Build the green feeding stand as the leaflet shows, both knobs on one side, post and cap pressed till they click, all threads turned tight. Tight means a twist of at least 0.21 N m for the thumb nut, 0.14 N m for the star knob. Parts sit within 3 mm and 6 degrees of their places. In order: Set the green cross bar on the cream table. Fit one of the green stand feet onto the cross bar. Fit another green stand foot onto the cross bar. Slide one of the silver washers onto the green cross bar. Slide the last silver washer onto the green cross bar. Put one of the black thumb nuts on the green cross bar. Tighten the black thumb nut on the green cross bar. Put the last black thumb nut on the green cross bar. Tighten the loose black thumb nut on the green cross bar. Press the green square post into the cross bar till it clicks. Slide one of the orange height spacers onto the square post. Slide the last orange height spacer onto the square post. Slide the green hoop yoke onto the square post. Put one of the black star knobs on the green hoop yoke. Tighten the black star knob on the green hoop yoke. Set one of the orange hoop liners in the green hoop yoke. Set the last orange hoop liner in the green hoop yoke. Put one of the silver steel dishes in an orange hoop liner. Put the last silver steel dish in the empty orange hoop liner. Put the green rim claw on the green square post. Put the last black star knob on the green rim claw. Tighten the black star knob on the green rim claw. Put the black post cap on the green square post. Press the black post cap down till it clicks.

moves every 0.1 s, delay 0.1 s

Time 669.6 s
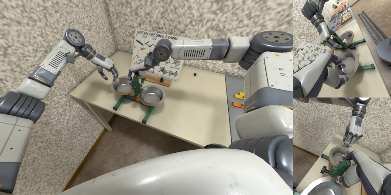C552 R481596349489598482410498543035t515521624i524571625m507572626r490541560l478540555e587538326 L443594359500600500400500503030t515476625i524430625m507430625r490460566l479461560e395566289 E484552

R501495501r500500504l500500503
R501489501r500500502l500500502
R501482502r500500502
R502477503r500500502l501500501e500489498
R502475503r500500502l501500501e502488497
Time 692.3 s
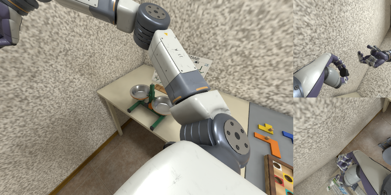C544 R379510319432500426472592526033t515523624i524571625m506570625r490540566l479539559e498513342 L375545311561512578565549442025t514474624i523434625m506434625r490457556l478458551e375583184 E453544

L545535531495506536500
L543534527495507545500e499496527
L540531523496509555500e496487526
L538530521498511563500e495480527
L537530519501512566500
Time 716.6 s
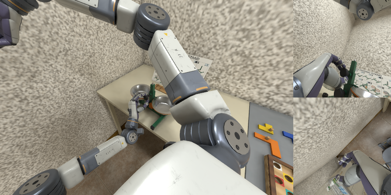C544 R379510319432500426472592526033t515523624i524571625m506570625r490540566l479539559e498513342 L493600354565500576542584464026t515474624i524434625m506434625r490458556l478458551e421600251 E453544

L501500499510501511500
hold
hold
hold
hold
Le498492505
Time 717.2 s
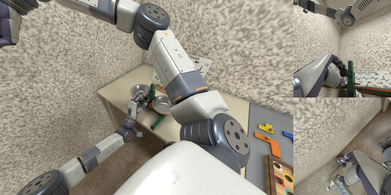C544 R379510319432500426472592526033t515523624i524571625m506570625r490540566l479539559e498513342 L493601354566500575533590472026t515474624i524434625m506434625r490457556l478458551e421600252 E453544

Li500507499e497487508
Lt500494499i500503499m500502499
L500500500499500499500t500501500i499500500m500499500
Lt500503500i499498500m500498500
L499500500499500499500t500504500i500496500m500496500e501506496
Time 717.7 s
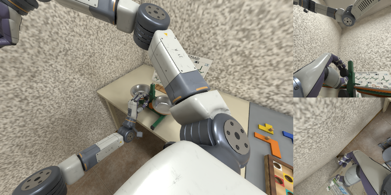C544 R379510319432500426472592526033t515523624i524571625m506570625r490540566l479539559e498514342 L494600354566500575534589471029t515476624i523433626m506432625r490457556l478458551e421597253 E453544

L499500500495500494500t500504500i500493500m500494500r500502502l500501502e502513490
L500500500488500486500i500495500r500501504l500501503
L500500500484500481500r500503504l501503504e499508494
L500500500482500479500t501500500r500501506l501501505e493490505
L500500500477500474500r500500504e491479511
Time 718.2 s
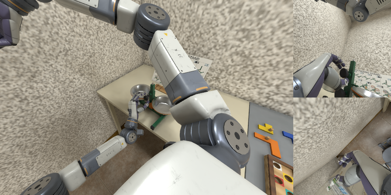C544 R379510319432500426472592526033t515523624i524571625m506570625r490540566l479539559e498514342 L493600354566499575555569453039t515480624i523427626m506427625r490460561l479461556e420600251 E453544

L500500501471499467500r500500504l500500503e492482509
L500501500467499463500e493489504
L500502500466500462500r500500502l500500502e494493502
L500501500467500462500
L500501500467500462500r500500501
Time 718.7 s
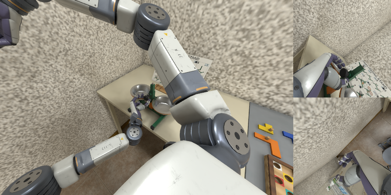C544 R379510319432500426472592526033t515523624i524571625m506570625r490540566l479539559e498514342 L493601354565499576575486435038t515480624i523427626m506426625r490459565l478461559e417594253 E453544

L500501500466500462500e492485505
L500501500466501462500e487470510
L501501500466501462500e486465510
L500501500466500462500t500497500i500505500m500503500e486465508
L500501500467500463500t500495500i500506500m500505500
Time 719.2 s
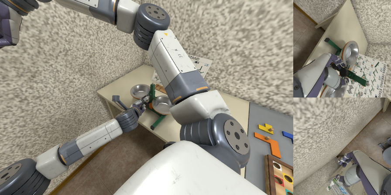C544 R379510319432500426472592526033t515523624i524571625m506570625r490540566l479539559e498514342 L494601354565500576534411470037t515479624i523428626m506427625r490460566l478461560e411581257 E453544

L500500500468500464500i500506500e493488501
L499500500478500475500t500496500i500506500m500505500
L499501501491500490500t500496500i500502499m500504500e498494501
Lt500499500i500502499m500501500
L500501500501501501500t501495499i500503499m500501499r500500499l501500499
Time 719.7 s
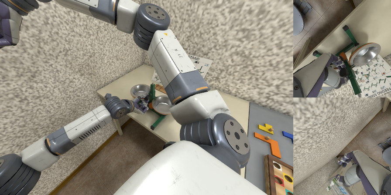C544 R379510319432500426472592526033t515523624i524571625m506570625r490540566l479539559e498514342 L494601354565500576498400502028t515475625i524434625m506432625r490460566l478461560e408577257 E453544

Lt501490498i499506499m500503499r500500497l501500497
L499500500501500502500t501488497i499507499m500505498
L499501500509500512500r500500497l501500497
L500501500521500525500t501488497i499508498m500506498r500500497
L500501500529500533500r500500497l500500498e506505502
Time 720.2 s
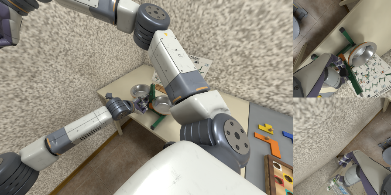C544 R379510319432500426472592526033t515523624i524571625m506570625r490540566l479539559e498514342 L493601354566500576518403485026t516474624i524435626m506433625r490460562l479461556e409575258 E453544

L500500500532500537500i499507498m500505499r500500497l500500498
L500500500534500538500e511520499
L500500501534500538500r500499497l500499498e514535493
L500500500534499539500e516544488
L500500500533499538500e515537488
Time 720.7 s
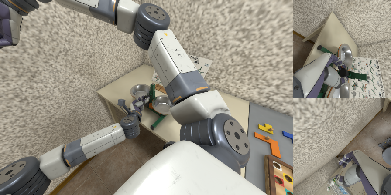C544 R379510319432500426472592526033t515523624i524571625m506570625r490540566l479539559e498514342 L493601354566500575570461439025t516474624i524435626m506433625r491459558l479460553e414588255 E453544

L500500500534499538500r499499499l500499499e511523492
L500500500534499538500e508513496
L500500500534500539500e507511497
L500499500533500538500r500499499l500499499e507512495
L501499499534500538500e509514494
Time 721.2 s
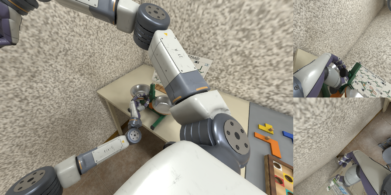C544 R379510319432500426472592526033t515523624i524571625m506570625r490540566l479539559e498513342 L493600354565500576564554445025t516474624i524435626m506433625r490458557l478458552e419597252 E453544

L501499499534500538500e510513495
L501501499526500530500e507508498
L501501499512501514500
hold
hold
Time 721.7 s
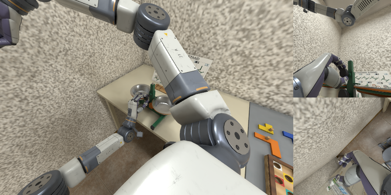C544 R379510319432500426472592526033t515523624i524571625m506570625r490540566l479539559e498513342 L494600354566500575533590471025t516474624i524435626m506434625r490458556l478458551e421600251 E453544

L500500500
hold
Le499494504
Le498488507
Lt500493499i499504499m500503499
Lt500499500i500501500m500501500
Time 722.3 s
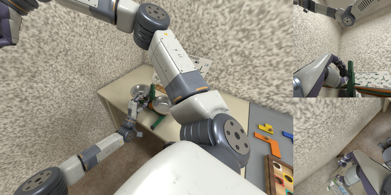C544 R379510319432500426472592526033t515523624i524571625m506570625r490540566l479539559e498514342 L494601354566500575533590471026t516475624i524435626m506433625r490458556l478458551e421597253 E453544

L500500500499500499500t500502500i500498500m500498500
Lt500503500i500496500m500496500e501506497
L500500500497500497500t500505500i500492500m500493500r500501502l500501501
L500500500493500492500m500495500r500501504l500502503
L499500500491500489500t500502500i500496500l501502506
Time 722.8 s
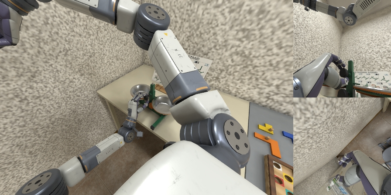C544 R379510319432500426472592526033t515523624i524571625m506570625r490540566l479539559e498514342 L493601354566500575539586466038t515480625i524427626m506427625r490459558l478459552e421600251 E453544

L500501500489500488500r500501506l500501504
L500500500489500487500t500499500l500500502
L502498500489500486500r500501505l500500502e498495503
L500499500485499482500r500500502e491477514
L499501501476499473500r500500502e490478511
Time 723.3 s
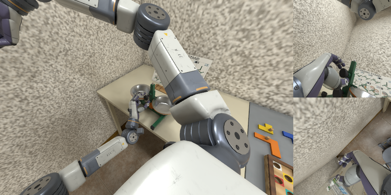C544 R379510319432500426472592526033t515523624i524571625m506570625r490540566l479539559e498514342 L494600354566499575560562449039t515480625i524426626m506426625r490460565l478460558e420598252 E453544

L499502501469500465500l501500501e493487505
L500501500467500462500i500501500e494491502
L500501499466500462500
L500502500466500463500l500501501e494494501
L500501501466500462500e493488504
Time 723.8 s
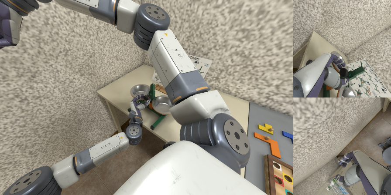C544 R379510319432500426472592526033t515523624i524571625m506570625r490540566l479539559e498514342 L493601354565499576573474437038t515480625i524427626m506426625r490460566l479461559e416594253 E453544

L500501500467500462500e490479507
L500501500466500462500e486470509
L501501499466501462500e484463510
L501501499467500462500t499494500i500506500m500505500
L500500500468500463500
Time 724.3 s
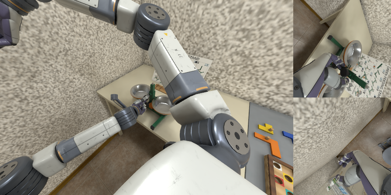C544 R379510319432500426472592526033t515523624i524571625m506570625r490540566l479539559e498514342 L494601354565500576526406477035t515478625i524429626m506428625r490460566l478461559e410580257 E453544

L500500500473501469500t500495500i500507500m500505500
L499500501486501484500t500499500i500502500m500505500e497492501
Lm500505500
L500501500500500501500t501498499i499503499m500500499
Lt501492498i499505499m500501499r500500499
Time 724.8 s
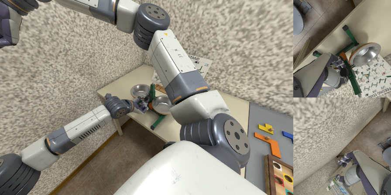C544 R379510319432500426472592526033t515523624i524571625m506570625r490540566l479539559e498514342 L494601354565500576499400501028t514476625i524433626m506433626r490460566l478461559e408577257 E453544

L500500500501500501500t502488498i499506499m500503499r500500497l501500497
L500500500506500507500t501490498
L499501500517500520500i499507498m500504499r500500497
L500501500526500531500r500500497l501499497
L500500500531500536500t501490498r500500497e507507502
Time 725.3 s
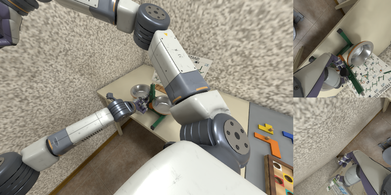C544 R379510319432500426472592526033t515523624i524571625m506570625r490540566l479539559e498514342 L494601354565500576525406478026t515475624i524434626m507434625r490460562l479461556e409576258 E453544

L500500501533500538500t501488497r500500497l500500498e510517500
L500499501533500538500t501487497i499507498m500504498r500500497l500500498e513530495
L500499501533500538500l500500498e515540489
L500499500534499538500i499508498r500499498l500499498e515540486
L500500500534499538500e512528490
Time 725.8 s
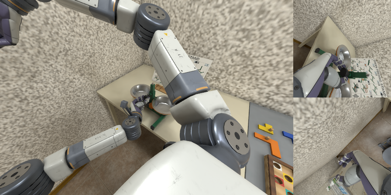C544 R379510319432500426472592526033t515523624i524571625m506570625r490540566l479539559e498514342 L494601354566500575572472437026t515474624i524434626m507434625r490460558l479460552e416591255 E453544

L499500500534500538500e508516495
L499500500534500539500r499499499l500499499e506510497
L500499500534500538500e507511496
L500499500534500538500e509514494
L500499499534500538500r500499499l500499500e509514494
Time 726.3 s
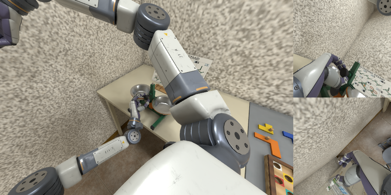C544 R379510319432500426472592526033t515523624i524571625m506570625r490540566l479539559e498514342 L493601354566500576559563449026t515474624i524434626m507434625r490459557l478459551e420598252 E453544

L501500499530500535500e508510497
L501500499518500520500
L500500500
L500499500501500501500
hold
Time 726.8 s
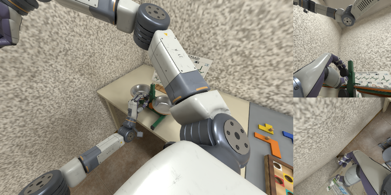C544 R379510319432500426472592526033t515523624i524571625m506570625r490540566l479539559e498514342 L494601354566500576533590472026t515474624i524434626m507434625r490458556l478458551e422600251 E453544

hold
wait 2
Le498491506
Lt500490498i499505499m500503499r500499500e497487509
Lt500497500i500502500m500501500
L500500500499500499500t500501500i500499500m500499500r500501500e501502498
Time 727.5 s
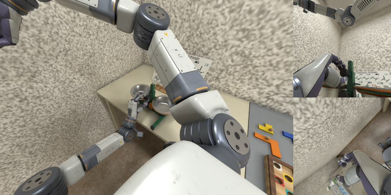C544 R379510319432500426472592526033t515523624i524571625m506570625r490540566l479539559e498514342 L494600354565500576533590472026t514474624i524433626m507434625r490457556l478458551e421597254 E453544

Lt500503500i500497500m500497500r500501500e502506496
L500500500499500498500t500505500i500495500m500495500
L500501500495500494500t501505500i500494500m500494500r500501502l501502502e502512492
L500500500490500489500t501502499m500496500r500501506l500501503
L500500499488500486500l501502505e500510492
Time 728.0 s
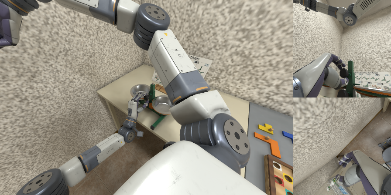C544 R379510319432500426472592526033t515523624i524571625m506570625r490540566l479539559e498514342 L494601354565500576539585466038t515480625i524427626m507427625r490459558l478459552e422602250 E453544

L500500500488500486500t500499500l500501503
L501499500488501486500r500500502e497495502
L500500500483500480500r500500502l500500502e491477514
L499501501475499471500r500500502e490476514
L499502501468500465500r500500502e492485507
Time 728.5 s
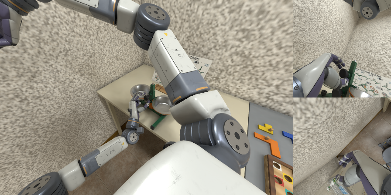C544 R379510319432500426472592526033t515523624i524571625m506570625r490540566l479539559e498514342 L493600354566499576563555446038t515480624i524426626m507427625r490459564l478460557e419597253 E453544

L500501500466500462500r500500502l500500502e494491503
L500501500466500462500i500501499e495493502
L500502500466500462500
L500501500467500462500l501501501
L500501500466500462500e490479507
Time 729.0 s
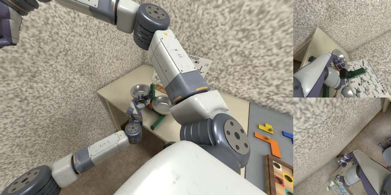C544 R379510319432500426472592526033t515523624i524571625m506570625r490540566l479539559e498514342 L493601354565499576570464439038t515479624i524427625m507427625r490459566l478460559e416593253 E453544

L501501500466500462500e485464512
L501501499466500462500e484460511
L500501499467500463500t500495500i500504500m500505500e486465507
L499500500468500464500
L499500500474500470500t500495500i500504500m500505500
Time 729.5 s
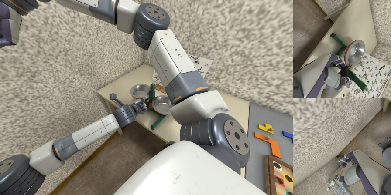C544 R379510319432500426472592526033t515523624i524571625m506570625r490540566l479539559e498514342 L494601354565500576519403484033t515477624i524429625m507429625r490459566l479461560e409577258 E453544

L499500501487501484500t500496500i500504500m500505500
L500501500497501496500t500499500m500505500
L500501500500500501500t501498499i499500500m499500500
Lt501493498i499501500m499501499r500500499l500499499
L500501500501500502500t501488497i499503499m500503498r500500497l501500497
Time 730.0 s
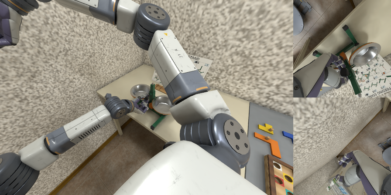C544 R379510319432500426472592526033t515523624i524571625m506570625r490540566l479539559e498514342 L494601354565500576499400501028t515475624i524432625m506433625r490459566l479461560e408576257 E453544

L500501500506500507500t501488498i499505499m500505498l501500497e499495501
L499501500517500520500t501489498r500500497l501500497
L499501501526500531500r500500497l500500497
L500501501531500536500i500505499r500500497e508508502
L500500501532500537500t500489497r500500497l500500498e512525498
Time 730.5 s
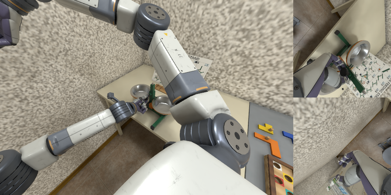C544 R379510319432500426472592526033t515523624i524571625m506570625r490540566l479539559e498514342 L493601354565500576532409473026t515473624i523432625m506434625r490460561l479461555e410575259 E453544

L500500501533500538500e514539492
L500500500534500538500r500499497l500499498e515544487
L500500500534499538500e514539487
L499500500534499538500e511526491
L499499500534499538500t499490498r499499499l500499499e508515495
